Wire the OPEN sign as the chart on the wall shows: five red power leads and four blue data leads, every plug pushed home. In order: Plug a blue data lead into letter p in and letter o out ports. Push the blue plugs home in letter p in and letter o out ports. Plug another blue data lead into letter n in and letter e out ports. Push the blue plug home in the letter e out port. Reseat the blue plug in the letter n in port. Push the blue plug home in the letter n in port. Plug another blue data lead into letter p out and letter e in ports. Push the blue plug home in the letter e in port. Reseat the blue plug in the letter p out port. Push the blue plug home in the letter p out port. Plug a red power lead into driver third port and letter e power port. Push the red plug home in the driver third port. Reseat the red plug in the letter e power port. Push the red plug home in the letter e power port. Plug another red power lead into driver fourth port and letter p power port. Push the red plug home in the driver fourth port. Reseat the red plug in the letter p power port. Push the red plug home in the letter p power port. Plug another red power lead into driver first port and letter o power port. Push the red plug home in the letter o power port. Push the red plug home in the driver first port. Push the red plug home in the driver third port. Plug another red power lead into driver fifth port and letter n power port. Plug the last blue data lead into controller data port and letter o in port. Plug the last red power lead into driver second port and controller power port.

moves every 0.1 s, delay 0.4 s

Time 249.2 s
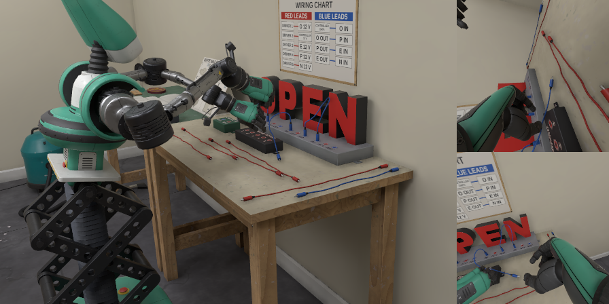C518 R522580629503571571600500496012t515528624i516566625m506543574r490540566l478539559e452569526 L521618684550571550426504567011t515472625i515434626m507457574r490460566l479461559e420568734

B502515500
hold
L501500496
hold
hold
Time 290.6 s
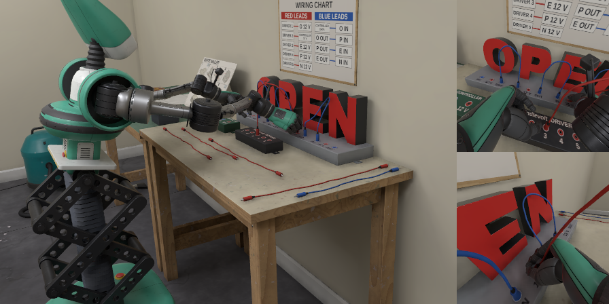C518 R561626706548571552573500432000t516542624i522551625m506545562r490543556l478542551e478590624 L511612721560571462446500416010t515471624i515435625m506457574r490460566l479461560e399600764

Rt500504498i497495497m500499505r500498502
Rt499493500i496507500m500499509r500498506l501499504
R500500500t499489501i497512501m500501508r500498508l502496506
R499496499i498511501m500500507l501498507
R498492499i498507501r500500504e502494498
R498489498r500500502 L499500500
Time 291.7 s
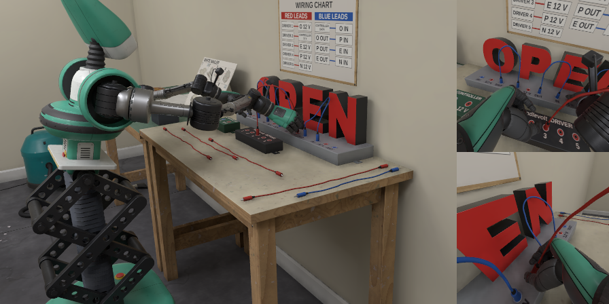C518 R560624706548571552573500432008t515531625i516563626m506544574r490540565l479540559e478588624 L511612721560571462446500416010t515471624i515435625m506457574r490460566l479461560e399599764

hold
hold
hold
hold
R498499500
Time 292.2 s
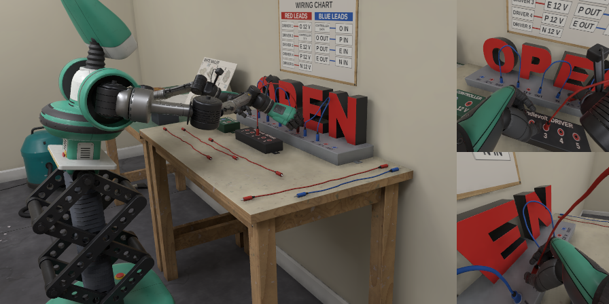C518 R560621705548571552573500432008t515530625i516563626m506544574r490540566l478539559e478587623 L511613721560571462446500416010t515471624i515435625m506457574r490460566l479461560e399600764

hold
hold
hold
Rt500498500i500502500
R499499500
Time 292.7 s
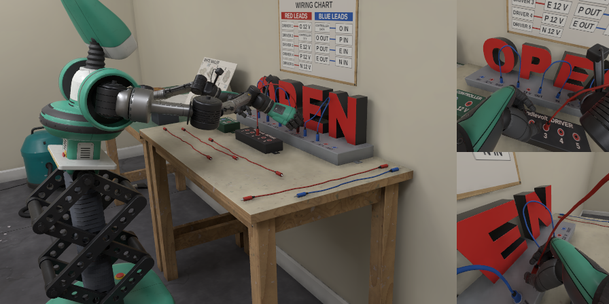C518 R560621705548571552573500432008t515530625i516563626m506544574r490540566l478539559e478587623 L511613721560571462446500416010t515471624i515435625m506457574r490460566l479461560e399600764

hold
hold
hold
hold
R498498498
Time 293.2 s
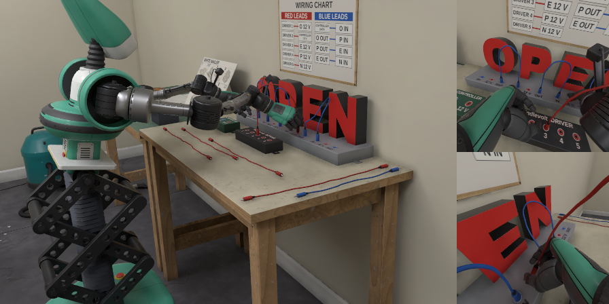C518 R560621705548571552573500432011t515529625i516565625m506544574r490540566l478539559e478587623 L511613721560571462446500416010t515471624i515435625m506457574r490460566l479461560e399600764

R495494494
R491489490
R488485486
R487481485
R488476486e502490481
R490478489e502489486
R494487493
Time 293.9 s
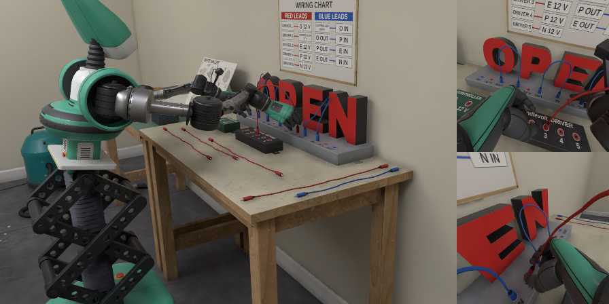C518 R557618702548571552573500432011t515528625i516565626m506544574r490540566l478539559e479587619 L511613721560571462446500416010t515471624i515435625m506457574r490460566l479461560e399600764

R497495497
R500498499
hold
hold
hold
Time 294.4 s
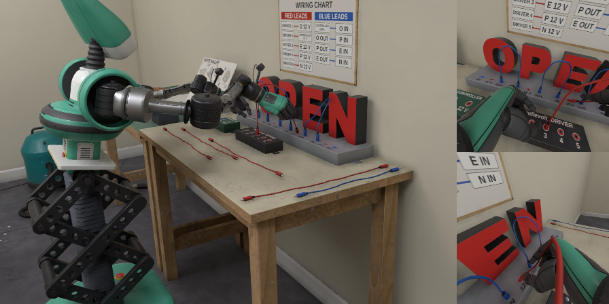C518 R552609697548571552574500432011t515528625i516565626m506544574r490540566l478539559e479583610 L511613721560571462446500416010t515471624i515435625m506457574r490460566l479461560e399600764

hold
R503506502500499500500t500502500i500498500
R506513503500498500500
R508518504500497500500
R510520505500496500500
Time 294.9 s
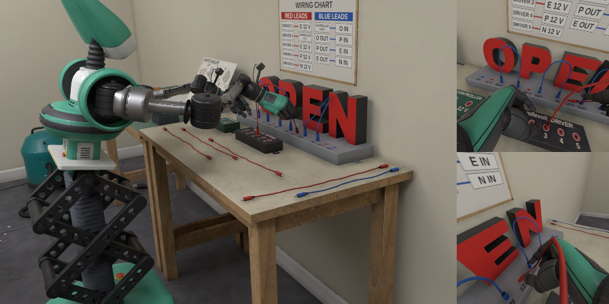C518 R552609697548571552574500432011t515528625i516565626m506544574r490540566l478539559e479583610 L511612721560571462446500416010t515471624i515435625m506457574r490460566l479461560e399600764

R509519505500496500500i499500500
R508516504500497500500
R506512503500498499500
R504508502m499499501
R501504501500499500500
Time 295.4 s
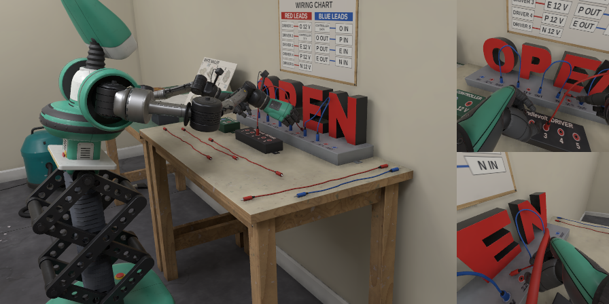C518 R556617699545571554577500436009t515530625i516563626m506544574r490540566l478539559e479586612 L511613721560571462446500416010t515471624i515435625m506457574r490460566l479461560e399600764

hold
hold
R500499500m500500499
hold
Rt499504500i500496500
